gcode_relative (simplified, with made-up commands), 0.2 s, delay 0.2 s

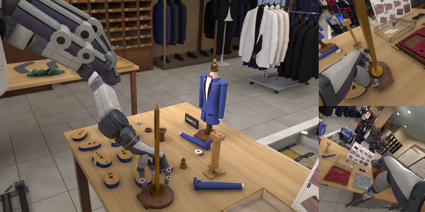R 449 -432 1366, 32 11 -94, 89 32 34, 96, tips 15 -12 123, 21 106 124, 4 106 125, -13 107 122, -28 104 102. L 547 24 896, 12 -41 -91, -96 -28 0, 34, tips 15 -13 124, 15 -80 125, 6 -44 73, -10 -41 63, -22 -40 57. Camera 551 -670 1458, 1 92 -40, 100 -1 0

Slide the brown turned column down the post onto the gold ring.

T2 G91 G1 X-2.2 Y43.9 Z8.1 A-1.4 B-0.5 C3.2 S21.5
T2 M100 (thumb) 0.1 -5.3 -0.5
T2 M100 (index) 0.6 5.2 -0.5
T2 M100 (middle) 0.0 0.1 -1.1
T2 M100 (ring) 0.0 -0.5 -1.1
T2 M100 (little) 0.4 0.0 -1.1
